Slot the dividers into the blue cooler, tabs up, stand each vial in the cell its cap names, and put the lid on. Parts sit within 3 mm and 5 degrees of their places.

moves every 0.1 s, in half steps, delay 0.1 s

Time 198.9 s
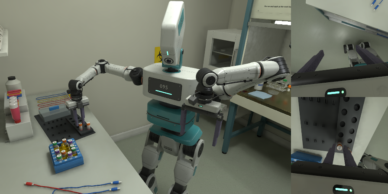C524 R399682538500600500578500563030e426604607 L557630431500600500417500556128e630559450

hold
R500500500500500500470
hold
hold
hold
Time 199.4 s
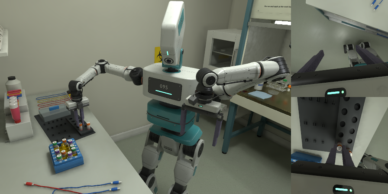C524 R399682538500600500578500563020e426604607 L557630431500600500417500556128e630559450

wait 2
R500490500
R500476500
R500456500
R499440498
R498424487
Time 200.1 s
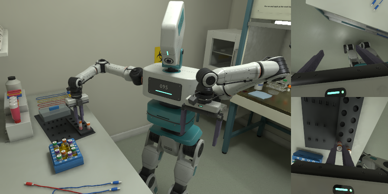C524 R398675538500600500578500563020e426604608 L557630431500600500417500556128e630559450

R495418471
R489436443500504500500
R485460416500506500500
R482482402503508501500
R481494398501510502500e466528390
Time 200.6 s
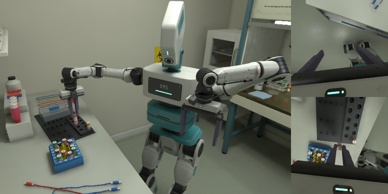C524 R396659524501600500580499560020e419610596 L557630431500600500417500556128e630559450

R481500398499510503500e477514400
R482502400498510501500
R483504399498508501500e491500402
R482506402499508503500e498490406
R481508414499506503500
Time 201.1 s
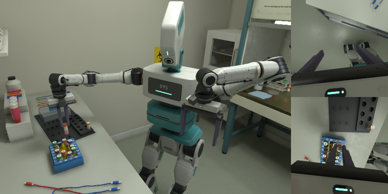C524 R391659496501600501585499553020e413614566 L557630431500600500417500556128e630559450

R484514430498504501500
R490518456
R494516478
R497510493
R499504498
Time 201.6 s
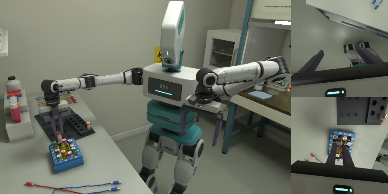C524 R388662483501600500586499551020e414614550 L557630431500600500417500556128e630559450

hold
hold
R498512501
R498524501
R498536501
R500546500
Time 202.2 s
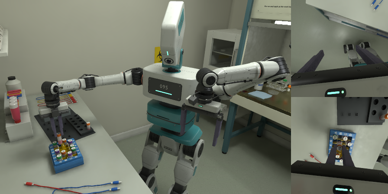C524 R388665483501600500586499551020e414615551 L557630431500600500417500556128e630559450

R500554500
R500556500
R500546500
R500532500501500502510
R500516500500500500508
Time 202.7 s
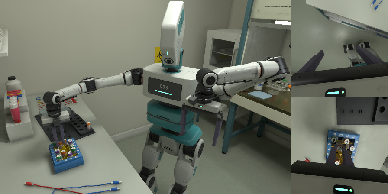C524 R388678483501600500586499551020e415620552 L557630431500600500417500556128e630559450

hold
hold
hold
hold
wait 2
R500488500
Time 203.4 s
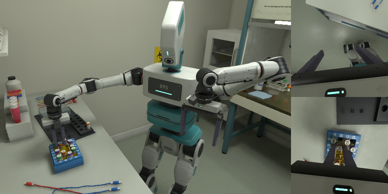C524 R388680483501600500586499551028e415621552 L557630431500600500417500556128e630559450

R502476504
R508464521
R514460544497498499506
R526470569491496495500
R536486589487494491500
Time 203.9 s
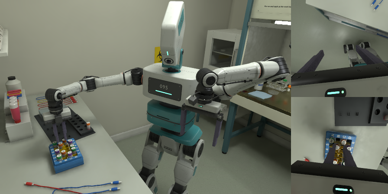C524 R389673487500600499586500551028e414618558 L557630431500600500417500556128e630559450

R538496599486492489500
R541498600487490486500
R541500600485490487500
R541500600485492487500
R541502600485492487500
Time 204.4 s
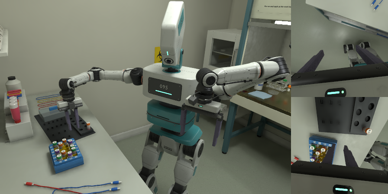C524 R400671513509599486582500558034e419612593 L557630431500600500417500556128e630559450

R539504597485492487500
R534512586489492490500
R527518571495496494500e548462550
R518522547498498496500
R508520523
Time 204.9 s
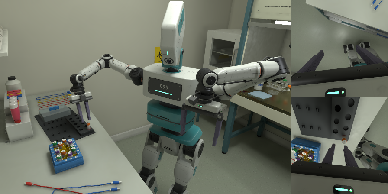C524 R410674537518595476578500563034e435596617 L557630431500600500417500556128e630559450

R502514508
hold
hold
hold
R500508500
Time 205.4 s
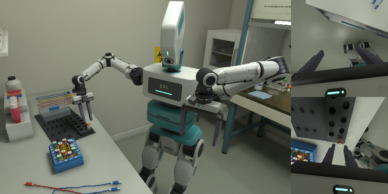C524 R411677540519595476578500563034e437595619 L557630431500600500417500556128e630559450

R498518501500500500496
R498522501
R500520500
hold
hold
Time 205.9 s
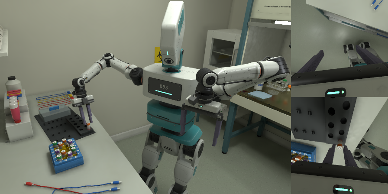C524 R411681540519595476578500563030e436595618 L557630431500600500417500556128e630559450

R500500500
R500500500500500500470
hold
hold
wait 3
R500490500
